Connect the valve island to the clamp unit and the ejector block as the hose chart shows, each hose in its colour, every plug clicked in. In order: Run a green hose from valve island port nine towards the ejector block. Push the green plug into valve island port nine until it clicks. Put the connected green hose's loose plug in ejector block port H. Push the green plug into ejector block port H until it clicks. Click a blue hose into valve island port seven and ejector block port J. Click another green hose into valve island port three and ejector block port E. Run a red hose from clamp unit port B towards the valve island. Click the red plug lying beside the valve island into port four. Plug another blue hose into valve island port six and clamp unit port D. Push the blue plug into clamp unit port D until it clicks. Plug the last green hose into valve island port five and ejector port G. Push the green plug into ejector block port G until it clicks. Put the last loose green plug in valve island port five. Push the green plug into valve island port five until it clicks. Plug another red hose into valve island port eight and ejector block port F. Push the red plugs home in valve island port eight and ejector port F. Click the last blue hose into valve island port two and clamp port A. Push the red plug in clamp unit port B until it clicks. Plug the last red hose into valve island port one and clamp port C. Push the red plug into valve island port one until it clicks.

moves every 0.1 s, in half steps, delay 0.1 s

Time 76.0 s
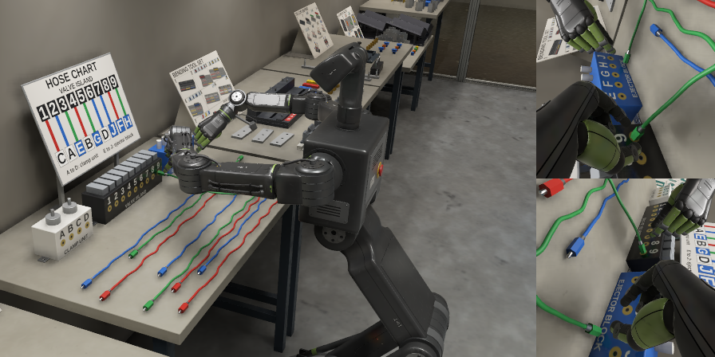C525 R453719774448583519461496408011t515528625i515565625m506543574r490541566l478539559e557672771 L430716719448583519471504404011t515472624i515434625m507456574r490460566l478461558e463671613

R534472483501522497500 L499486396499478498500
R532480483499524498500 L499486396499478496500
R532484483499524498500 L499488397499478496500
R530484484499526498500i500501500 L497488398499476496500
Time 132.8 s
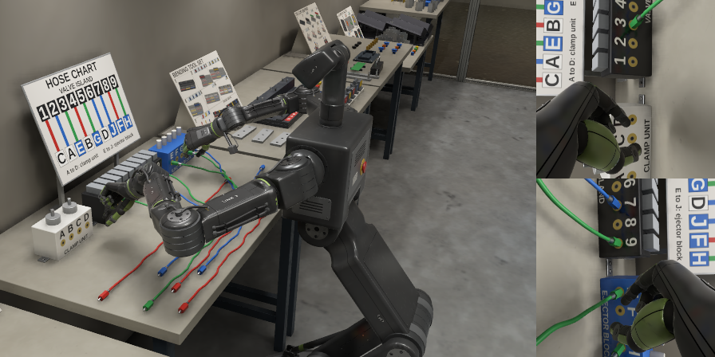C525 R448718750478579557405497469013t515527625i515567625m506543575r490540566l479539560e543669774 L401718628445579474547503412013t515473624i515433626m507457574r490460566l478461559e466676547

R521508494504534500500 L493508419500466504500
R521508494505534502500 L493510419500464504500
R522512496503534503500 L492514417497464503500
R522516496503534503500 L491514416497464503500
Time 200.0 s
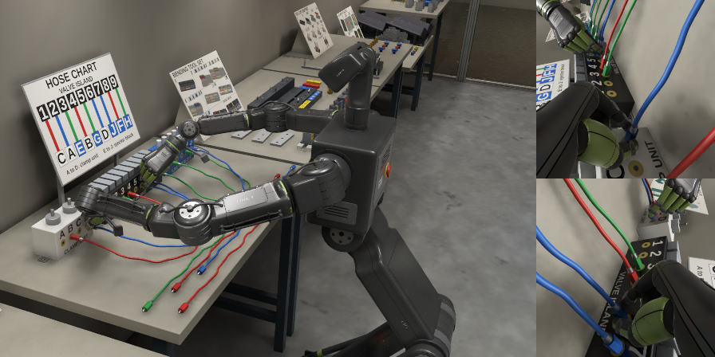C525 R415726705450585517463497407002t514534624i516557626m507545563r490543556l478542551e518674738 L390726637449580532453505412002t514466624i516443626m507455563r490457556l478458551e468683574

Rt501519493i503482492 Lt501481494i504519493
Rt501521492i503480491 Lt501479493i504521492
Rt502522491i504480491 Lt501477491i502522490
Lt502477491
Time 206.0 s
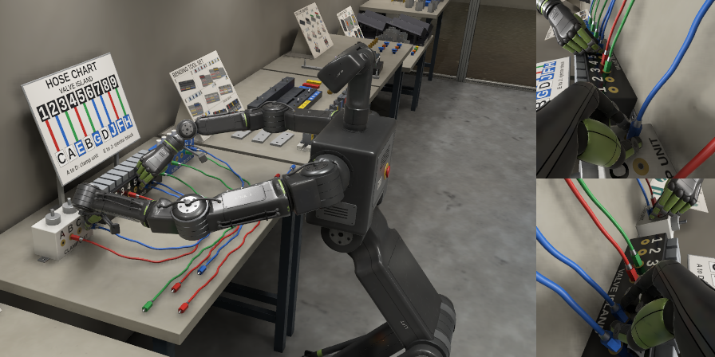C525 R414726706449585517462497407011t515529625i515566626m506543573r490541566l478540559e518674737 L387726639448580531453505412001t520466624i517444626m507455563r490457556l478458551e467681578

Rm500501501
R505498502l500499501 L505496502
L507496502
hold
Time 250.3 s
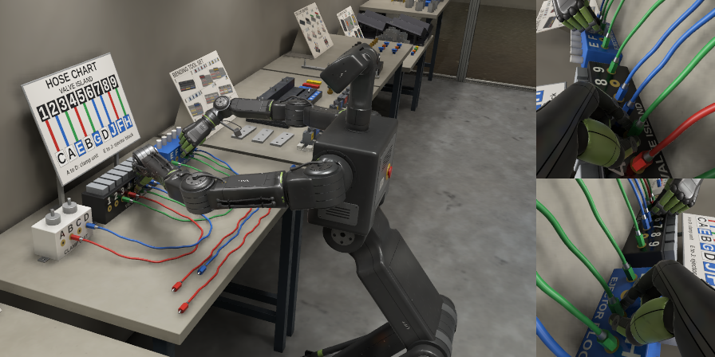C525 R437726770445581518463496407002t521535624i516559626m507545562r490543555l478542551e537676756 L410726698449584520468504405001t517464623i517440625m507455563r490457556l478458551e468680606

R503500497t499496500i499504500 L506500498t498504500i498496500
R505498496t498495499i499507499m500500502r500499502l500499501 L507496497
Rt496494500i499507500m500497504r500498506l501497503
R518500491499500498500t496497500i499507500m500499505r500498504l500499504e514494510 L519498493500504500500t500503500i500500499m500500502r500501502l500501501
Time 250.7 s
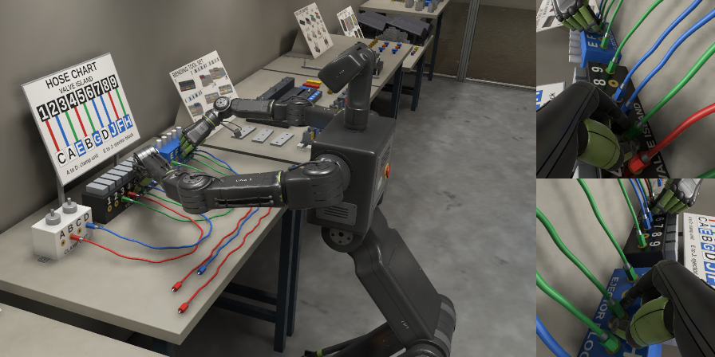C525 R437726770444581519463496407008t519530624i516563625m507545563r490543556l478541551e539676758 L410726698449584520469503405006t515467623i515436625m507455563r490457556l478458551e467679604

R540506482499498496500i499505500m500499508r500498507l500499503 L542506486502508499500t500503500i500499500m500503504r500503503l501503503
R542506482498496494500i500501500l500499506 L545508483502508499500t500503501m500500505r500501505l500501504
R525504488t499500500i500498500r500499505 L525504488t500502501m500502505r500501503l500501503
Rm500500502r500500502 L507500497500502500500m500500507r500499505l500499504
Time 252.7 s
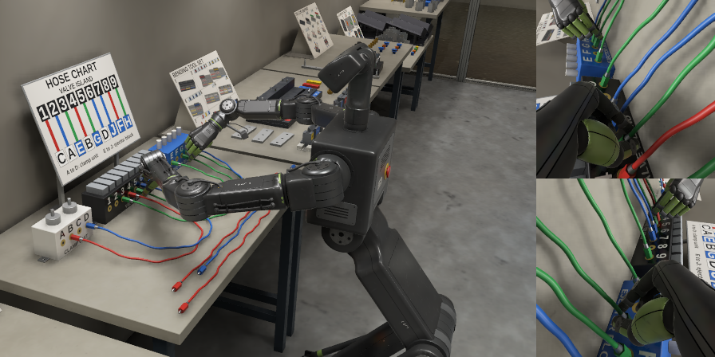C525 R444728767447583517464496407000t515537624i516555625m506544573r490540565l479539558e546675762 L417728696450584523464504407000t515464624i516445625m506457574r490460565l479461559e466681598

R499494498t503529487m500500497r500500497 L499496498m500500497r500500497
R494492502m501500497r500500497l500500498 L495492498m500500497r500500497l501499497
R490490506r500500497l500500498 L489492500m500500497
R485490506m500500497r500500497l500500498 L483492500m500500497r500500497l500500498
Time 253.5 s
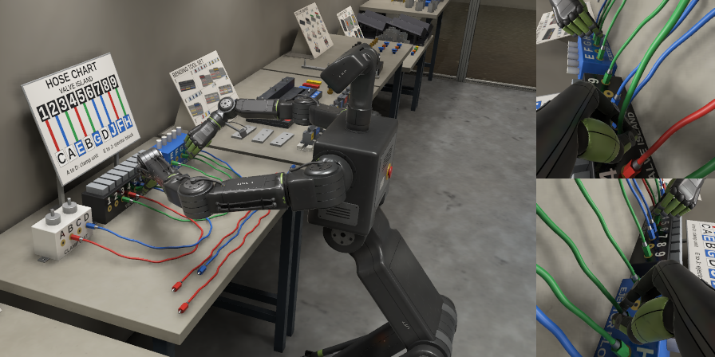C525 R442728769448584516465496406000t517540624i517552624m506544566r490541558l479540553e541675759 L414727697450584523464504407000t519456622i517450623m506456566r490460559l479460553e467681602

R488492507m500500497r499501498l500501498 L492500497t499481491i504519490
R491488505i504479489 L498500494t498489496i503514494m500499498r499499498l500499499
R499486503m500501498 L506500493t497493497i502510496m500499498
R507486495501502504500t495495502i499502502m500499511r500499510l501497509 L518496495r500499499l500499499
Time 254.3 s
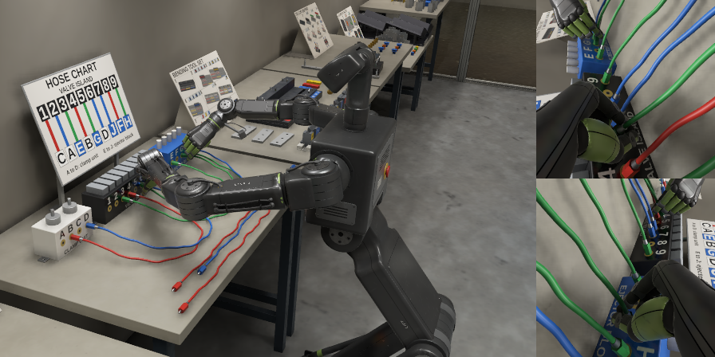C525 R443728768447583517464496407000t516538625i516553626m506543574r490540566l479538560e545675762 L416727696450583523464504407000t518457623i517448625m506455562r490457556l478458551e466681598

Rt500516495i502487495m500500498r500500498l500501498 Lt498489496i502512495
Rt502525490i504478490m500500497r500500497l501500497 Li502513495
Rt502521492i504482492m500500497 L503498497
Rt501514495i502488495m500500497r500500497l501500497 Lt499489495
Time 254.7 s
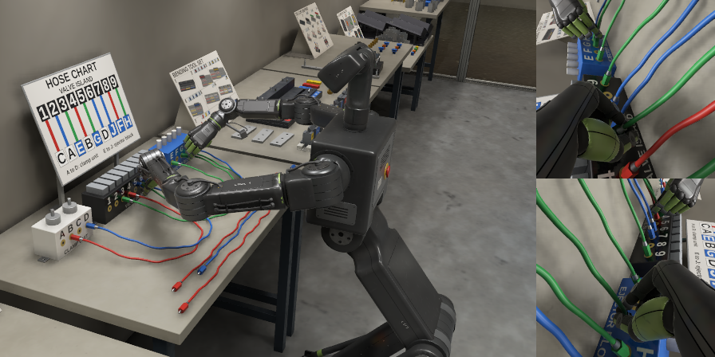C525 R443728768447583517464496407000t515540624i517550625m506543572r490541564l479539558e545675762 L416727696450584523464504407000t518457623i516447625m506455562r490457555l478458551e466681598

Rt502517494i503485494m500500497r500500497 Lt498491496i502512495
Rt502520492i504482492m500500497l500500497
Rt502523490i504479490m500500497r500500497l500500498
Rt502521492i504482492m500500497l500501498
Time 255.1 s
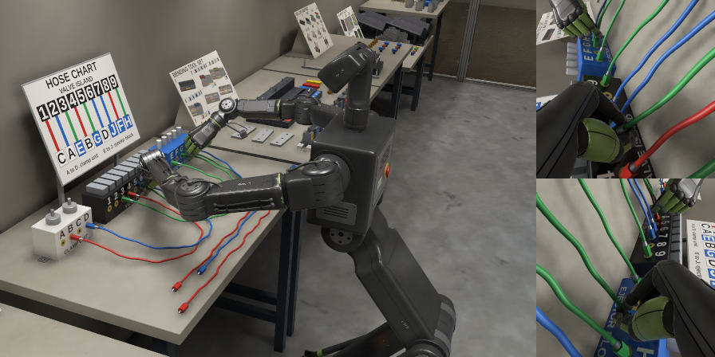C525 R443728768447583517464496407000t515539624i517550625m506543569r490540561l479539555e545675762 L416727696450584523464504407000t518457623i517448625m506455562r490457555l478458551e466681598

Rt502518493i503485493m500500498l500500499 Lt499492497i502509496m500500501r500500501l500500501
Rt501506497i501497498m500500502r500500502l501500502 L501496497t497501500i500501499m500500502r500500503l501501503
Rt500493500i499510500m500500506r500500504l500500502 Lt497511501i499491500m500501507r500501506l501502507
Rt499489500i498515500m500500506l500500505 Lt497514501i498488500m500501510r500502505l500502504
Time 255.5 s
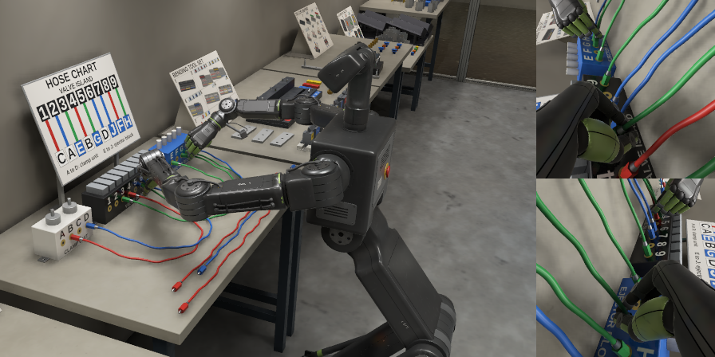C525 R443728768447583517464496407000t515539624i517552625m507543569r490540561l479539555e545675762 L416727696450584523464504407000t517460623i516446625m506456565r490457559l479460554e466681598

R503494497t500487501i498516501m500500505r500500502 Lr500501504
Ri499509500r500500502l500500503 L505496496i499494501m500500505l500500502
Rt500497500i500502500r500500502 Lr500500502
Rt500501500r500500502 Lm500500501r500500502
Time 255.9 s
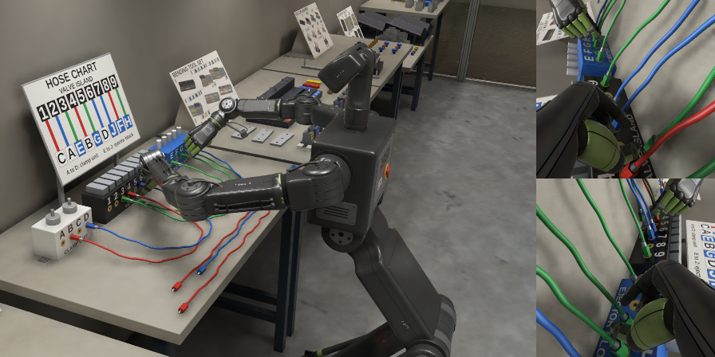C525 R443727768446583517464496407013t515527625i515566625m507543574r490540564l478539559e545675762 L417727696450584523464504407010t515471624i515435625m506456574r490459563l478461557e466681598

Rr500500502 Lr500500502l501500502
Rt500501500
Lr500501501
R505490496 L504498499r500501501
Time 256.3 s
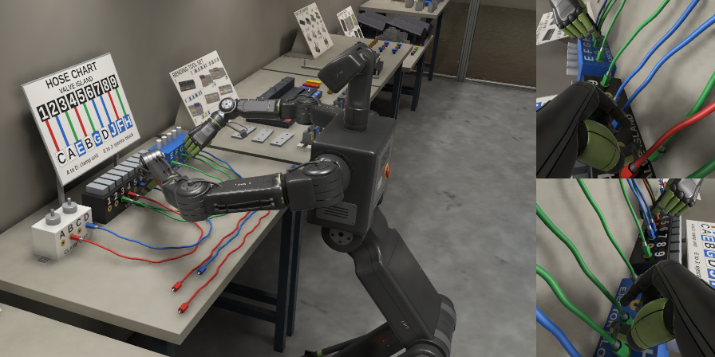C525 R443727768446583517464496407011t515528625i515565625m507543574r490540566l478539559e545675762 L416727696450584523464504407011t515472624i515435626m506456574r490459565l479461559e466681598

R507478495 L507498497
R512462493500504500500e515476511 L510498494
R522446490500508500500 L510498492r500500501
R532448483501516497500 L512490491
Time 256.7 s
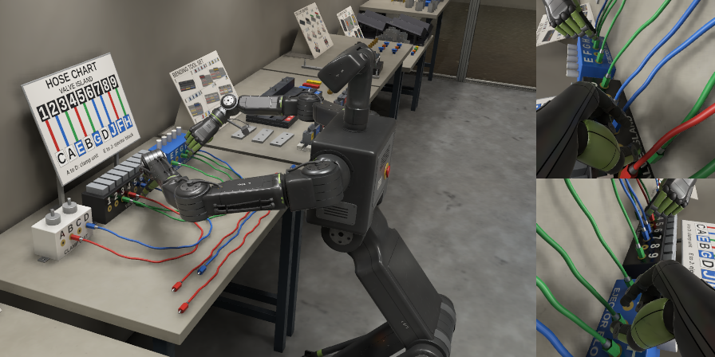C525 R446720767447583518462496408011t515528624i515565625m507543574r490540566l478539559e550671765 L418727695450583523464504407011t515472624i515435626m506456574r490460566l479461559e466681597

R542462480500524496500 L512476493
R545472478499530496500t500499500i500501500 L514460486500498500500e494474483
R547478478499534498500 L518448474500494500500e492466469
R546480476499534498500 L517450449499486498500i500499500e494466446
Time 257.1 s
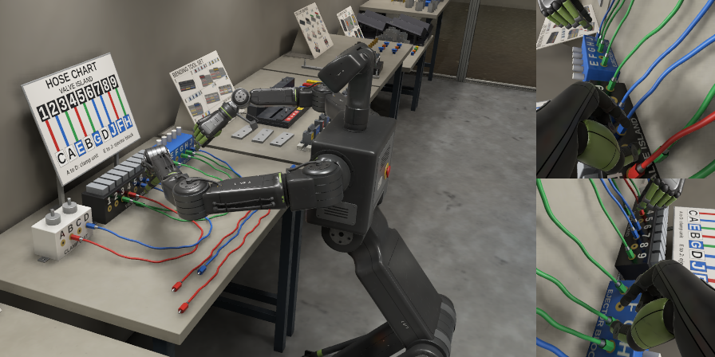C525 R455714764454584529443498418012t515528625i516566625m507543574r490540566l478539559e563663770 L421720693449583522466504406011t515472624i515435626m506456574r490459566l479461559e465676592

R546478476499534496500 L515464421499476498500e499472425
R546480476499534496500 L510476404499468496500t500501500e506476414
R546480476499534496500 L511482400499466496500e511480417
R545480478497534497500t500499500 L511482400499466496500e516482419
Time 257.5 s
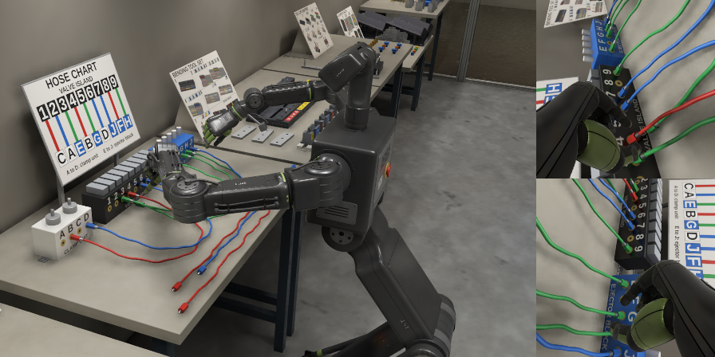C525 R465710759464585539425499434012t515527625i516566625m507543574r490540566l478539559e573657771 L423714674447584510487503401012t515472624i515434626m506456574r490459566l479461559e466670574

R544480481497534497500 L511482400499468496500
R540482482499530498500 L509480400499468496500i500499500
R534484483499526498500 L509482400499466496500
R527486487499522498500i499501500e504490499 L509482400499466496500t500501500
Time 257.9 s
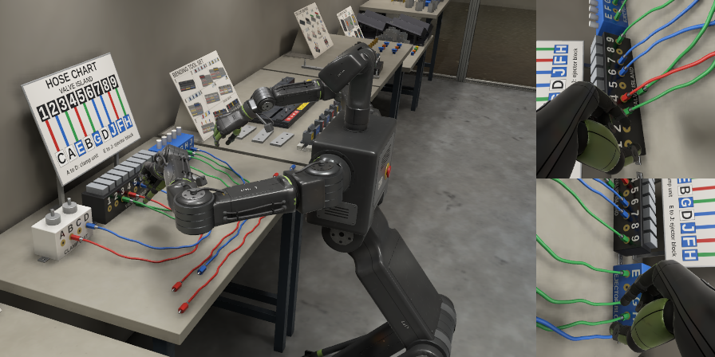C525 R474707756475586544412499452013t515527625i516566625m507543574r490540566l478539559e578656772 L425711652448586497511503401012t515473624i515434626m506456574r490459566l479461559e472668557

R520490490499516498500 L510482402499468496500
R512492493499510498500 L508482409497470497500
L507484418497472497500
L505486436497478497500
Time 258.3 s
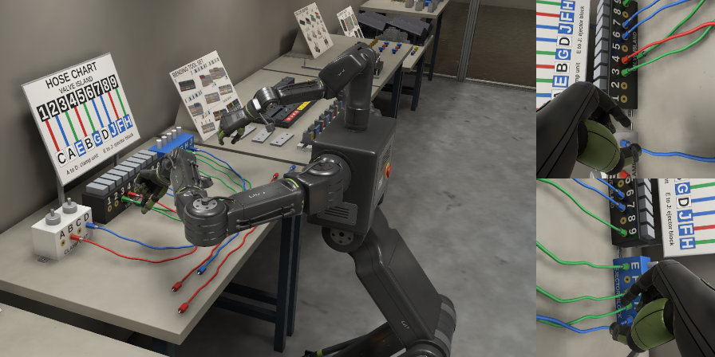C525 R477706755480586546409500460013t515527624i515567625m507543574r490540566l478539559e579655772 L427707632452586484533501406013t515473624i515433626m506456574r490459566l479461559e479666544

L506492453499484498500
L505494473499490498500
hold
L501498497
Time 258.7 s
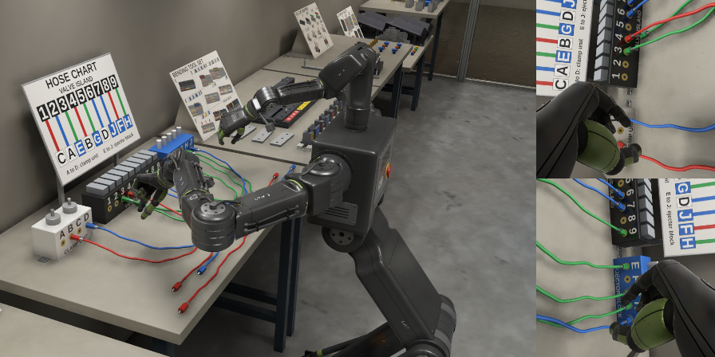C525 R477706755480587546409500459013t515527624i515567625m507543574r490540566l478539559e578655772 L427706625455587480541500409013t515473624i515433626m506456574r490459566l479461559e482666540

hold
hold
R504498499
L503498501
L508502514501506502500
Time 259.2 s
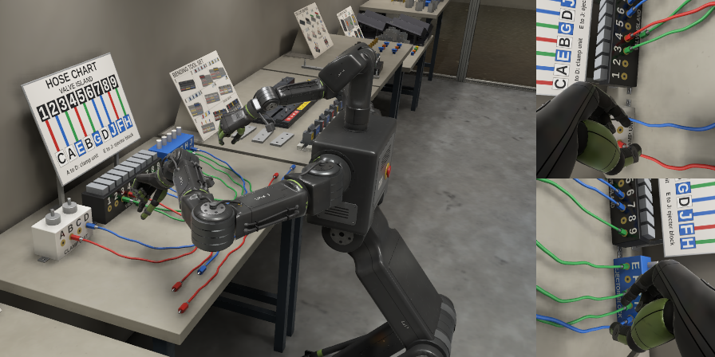C525 R477706755480587546409500459013t515527624i515567625m507543574r490540566l478539559e579655772 L427706625455587480541500409013t515473624i515433626m506456574r490459566l479461559e482666541

L514508531501512502500
L524514551503520501500
L531518570503526501500i500502500e477504530
L537524584504532500500t500499500i500501500
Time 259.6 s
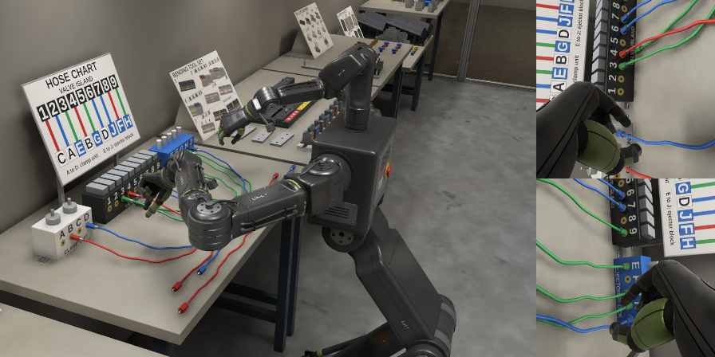C525 R477706755480587546409500459013t515527624i515567625m507543574r490540566l478539559e579655772 L432710636452587487528501404013t515473624i515434626m506456574r490459566l479461559e478667545

L537526591504536500500t501500500
L540528594504538500500t500499501
L541528596504536500500t500501500i500501499
L540528594504536500500t500495499i500506499r500500499
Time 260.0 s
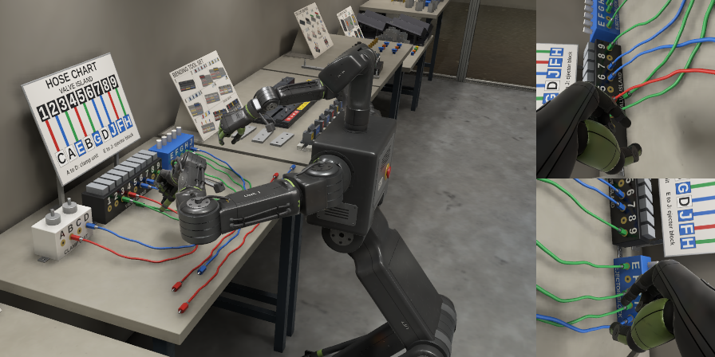C525 R477706755480587546409500459013t515527624i515567625m507543574r490540566l478539559e579655772 L440716657451587503501504400012t515473625i515435625m506456574r490459566l479461559e472671556

L538528593504536500500t500498500i500501500r500501500
L535526585504534500500t500494499i500505499m500500499r500500499e479512564
L530520572504528500500t500500501i500498500m500500501r500500501e484504553
L522514552503520501500t500501500
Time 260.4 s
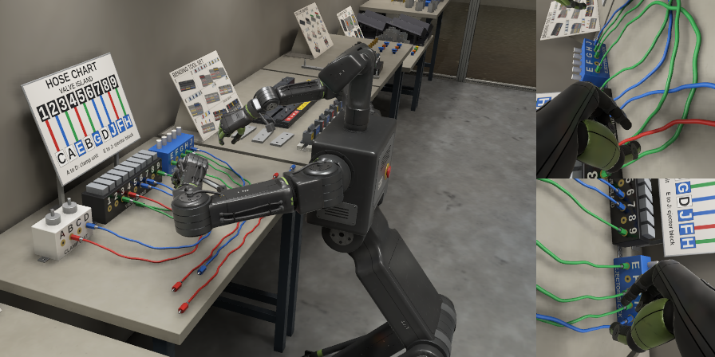C525 R477706755480587546409500459013t515527624i515567625m507543574r490540566l478539559e579655772 L447722676453587517477507403006t515469624i516439625m507456574r490460566l479461559e468674570

L515510535503514501500m500500501
L510504515
hold
Lr500500499
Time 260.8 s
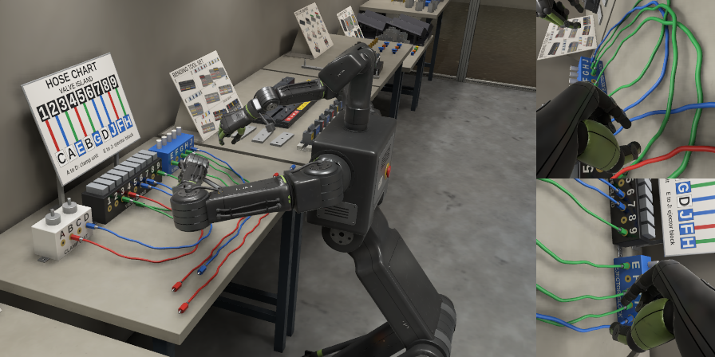C525 R477706755480587546409500459013t515527624i515567625m507543574r490540566l478539559e579655772 L449723681454586521471507405009t515471624i515436625m507456575r490460567l479461559e467675574

hold
L499500498i500499500
L501508497t500495499i500504499m500500499
L501520497500502500500t500499500i500501500
L503534497t500495499i500504499
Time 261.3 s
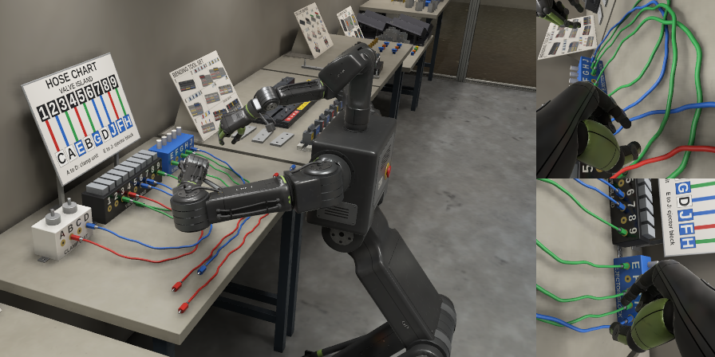C525 R477706755480587546409500459013t515527624i515567625m507543574r490540566l478539559e579655772 L449725681454586521471508405007t515469624i516438625m507456574r490460566l479461559e467676574

L501540497t501489497i501509497m500500497r500500497l500500498
L501536497502500499500t500498500i500501500m499500500r499500500l500501500
L501526497t501494499i501505499m500500498r500500498l500500498
L503520497t499508502i499493502m500500502r500500502l500500501
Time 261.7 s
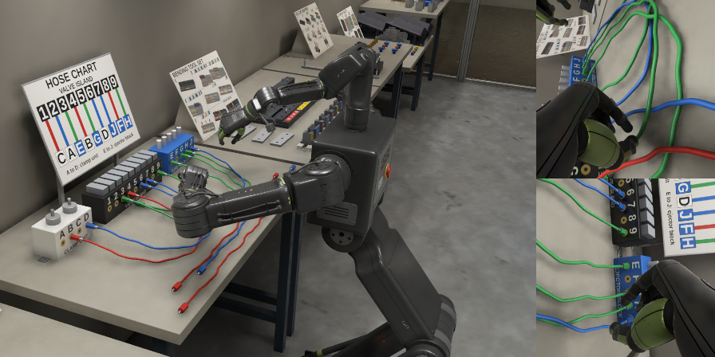C525 R477706755480587546409500459013t515527624i515567625m507543574r490540566l478539559e579655772 L449733681454586521470508405000t516463623i516442623m506456573r490460565l479461559e468680574

L501514497i499495502
L501508497
L501502497t500504501
Lt501504501
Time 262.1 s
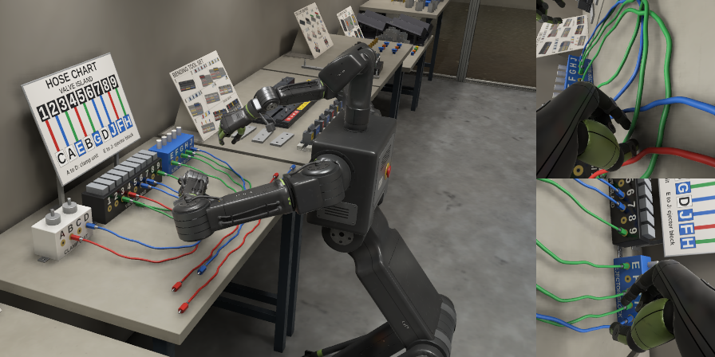C525 R477706755480587546409500459013t515527624i515567625m507543574r490540566l478539559e579655772 L449735681454586522470508405005t514467623i515437626m506456574r490460566l479461559e468682574

Lt501497501i500506500
Lt501497501i501506500
Li501506500
Lt501495500i501506500
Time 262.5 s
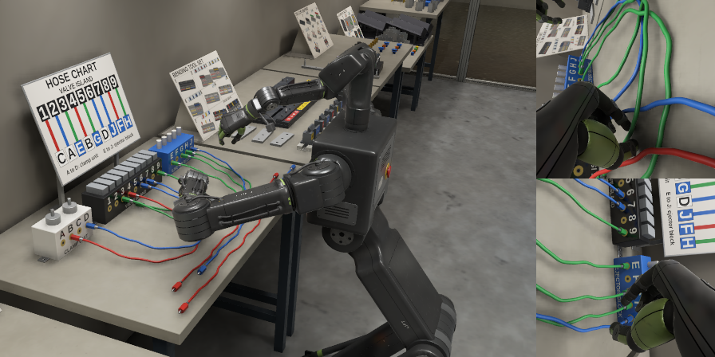C525 R477706755480587546409500459013t515527624i515567625m507543574r490540566l478539559e579655772 L449735681454586522470508405001t514466624i516442626m506456574r490460566l479461559e468681574

Lt501495500i500506500
Lt502494500i501506499
Lt502494500i501508498
Lt502492500
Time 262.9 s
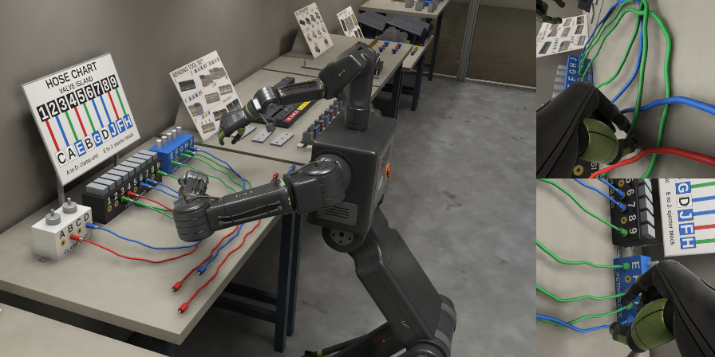C525 R477706755480587546409500459013t515527624i515567625m507543574r490540566l478539559e579655772 L449735681454586522470508405000t513463625i516445626m506456574r490460566l479461559e468681574

Lt502492499i501506498
Lt502488496i502512496m500500499r500500499
Lt503481493i503520493m500500497r500500497l500500497
Lt504475490i504524490l501500497
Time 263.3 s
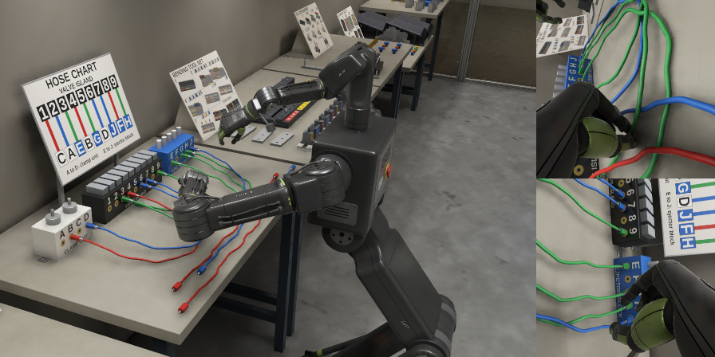C525 R477706755480587546409500459013t515527624i515567625m507543574r490540566l478539559e579655772 L449735681454586522470508405000t513462626i517447626m506456574r490460566l479461559e468681574

Lt503475490m500500497r500500497
Lm500500497r500500497l501499498
Lm500500497l501499498
Li503522490m500500497r500500497l500500498
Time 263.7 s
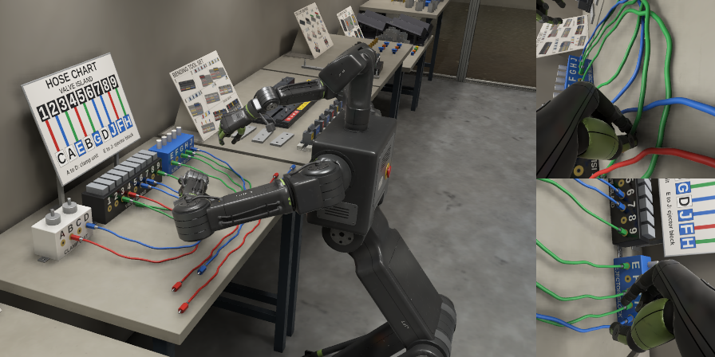C525 R477706755480587546409500459013t515527624i515567625m507543574r490540566l478539559e579655772 L449735681454586522470508405000t514460625i518448626m506456570r490460562l479460556e468682574

L501502497m500500497r500500497l500500498
L508496499m500500497l500500498
L517492500500504500500m500500497r500499497l500499498
L522486502500506500500t504480492i504519492m500500497l500499498
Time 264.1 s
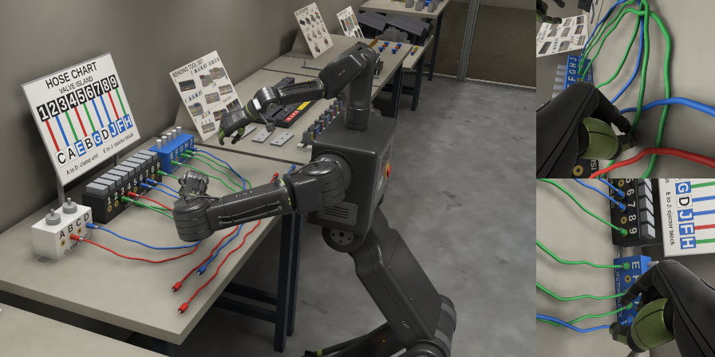C525 R477706755480587546409500459013t515527624i515567625m507543574r490540566l478539559e579655772 L450735681454586522470508405000t513460625i516448626m506456566r490460559l479460553e468681574

L522482502500504500500t503486495i502513495
L525476499500504500500t503488496i502512496m500499498r499499499l500499499
L530470495500504500500
L531466492i502512496r500499499
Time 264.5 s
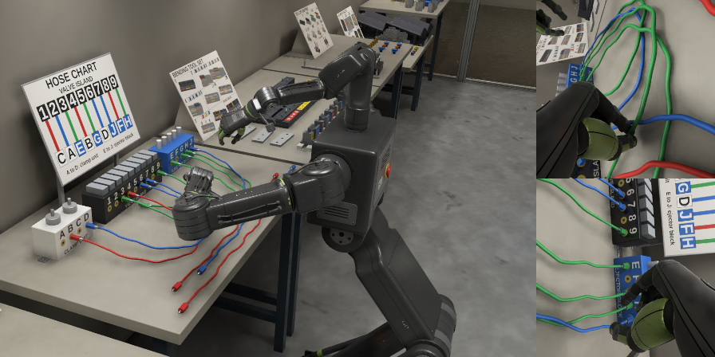C525 R477706755480587546409500459013t515527624i515567625m507543574r490540566l478539559e579655772 L455731681455586523467508406000t513460625i516448626m507456563r490459557l478459551e468680573

L531466492500502500500r500498499
L531464490
L529458491500498500500
L524452491500494500500
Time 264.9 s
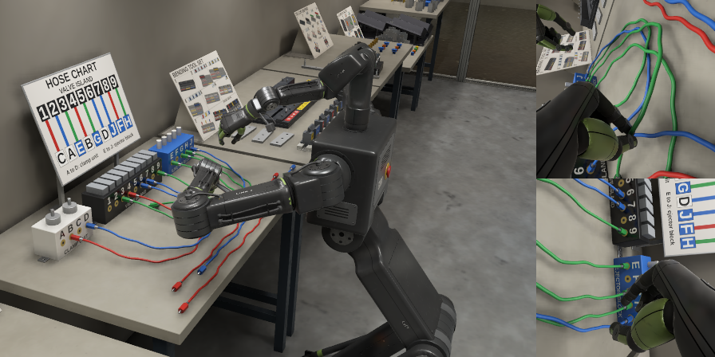C525 R477706755480587546409500459013t515527624i515567625m507543574r490540566l478539559e579655772 L461724680455586523466508406000t513461625i516448626m506455563r490457556l478458551e468677572

L520446490500488500500
L515440490500484500500e495472504
L513440489500482500500t503486495i502513495e494470502
L510444486502478499500e496474501
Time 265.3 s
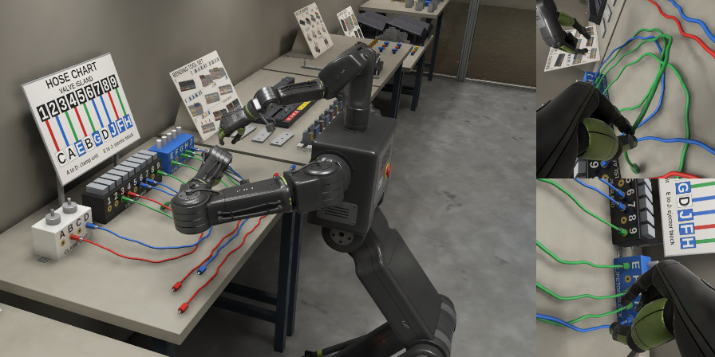C525 R477706755480587546409500459013t515527624i515567625m507543574r490540566l478539559e579655772 L465712678453586519475508404000t513461625i516448626m506455563r490457556l478458551e467672572

L504452481500472500500t503487496i502511496
L498462477500468500500
L495472476500466500500t503485495i503514495
L491480476500464500500t503487496i502512496
